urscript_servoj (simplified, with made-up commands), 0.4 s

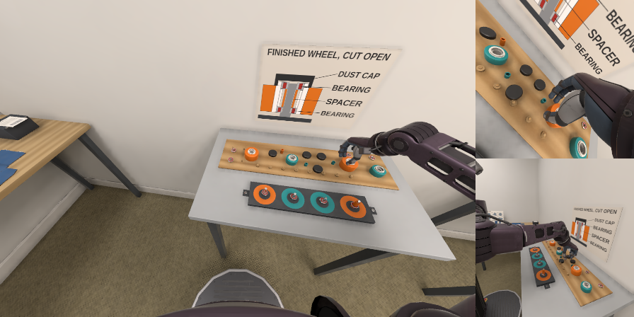R joints 71 80 -74 101 72 -53 24, 500 -380 942, 0 1 -100, 100 3 0, 24, tips 12 21 104, 20 57 105, 6 57 106, -8 34 56, -18 33 50. Torso joints 643. Base. Camera 129 -3 1362, 66 1 -75, 1 -100 0
servoj([1.2325, 1.3891, -1.2915, 1.7583, 1.2652, -0.9258, 0.4154])
rq_move(180)
set_thumb([0.012, 0.021, 0.104])
set_index([0.020, 0.057, 0.105])
set_middle([0.006, 0.057, 0.106])
set_ring([-0.008, 0.034, 0.056])
set_little([-0.018, 0.033, 0.050])
set_torso([0.643])
set_base([0.000, 0.000, 0.0000])

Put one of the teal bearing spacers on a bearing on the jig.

servoj([1.2321, 1.2550, -1.3723, 1.5763, 1.2149, -0.8365, 0.4202])
rq_move(179)
set_index([0.021, 0.058, 0.105])
set_base([0.000, 0.000, -0.0001])
